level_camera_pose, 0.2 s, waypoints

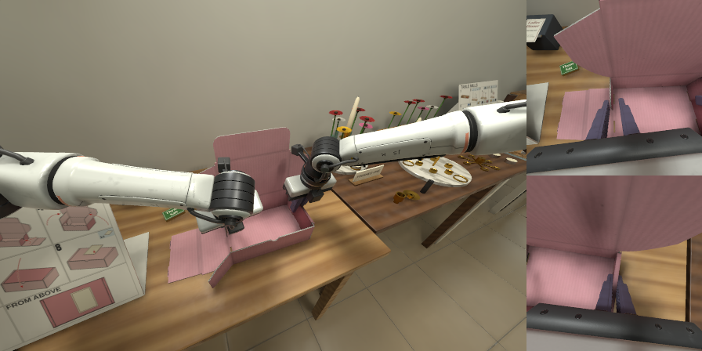R 109 444 394, -10 95 28, 94 0 33, 8. L -101 406 309, -22 85 47, 91 0 42, 22. Camera 489, 0 62 79, 100 0 0
R527611348490595528594500533008 L475601327478585547591500542022

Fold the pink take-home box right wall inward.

R529611347490596527594500534005 L478594318478586547591500542000
